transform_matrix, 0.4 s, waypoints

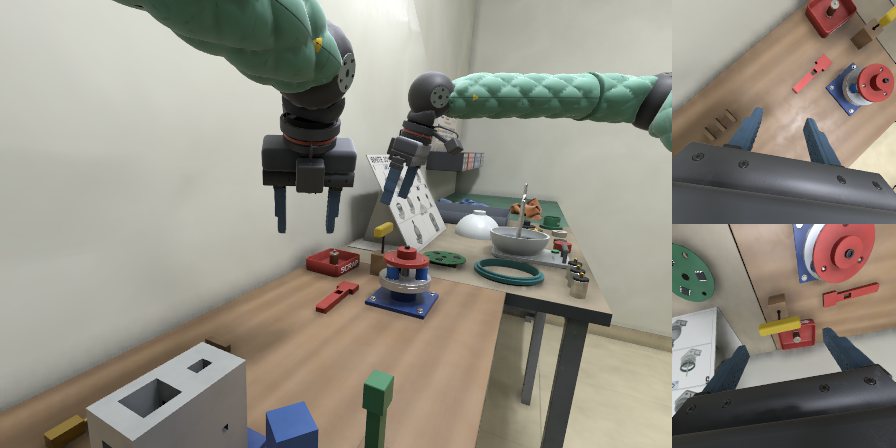R 672 -414 187, 27 1 -96, -5 100 -1, 100. L 677 -98 177, 26 -33 -91, -78 -62 0, 56. Camera 393 293 283, 50 -84 -22, -85 -52 4
right matrix: -0.961 -0.052 0.272 0.672 -0.052 0.999 0.009 -0.414 -0.272 -0.005 -0.962 0.187; gripper: 0.100
left matrix: 0.567 -0.781 0.263 0.677 -0.707 -0.625 -0.331 -0.098 0.423 0.002 -0.906 0.177; gripper: 0.056

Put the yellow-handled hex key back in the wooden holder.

right matrix: -0.939 -0.053 0.340 0.654 -0.052 0.999 0.013 -0.408 -0.340 -0.005 -0.940 0.199
left matrix: 0.567 -0.781 0.262 0.678 -0.707 -0.625 -0.331 -0.098 0.422 0.002 -0.907 0.177
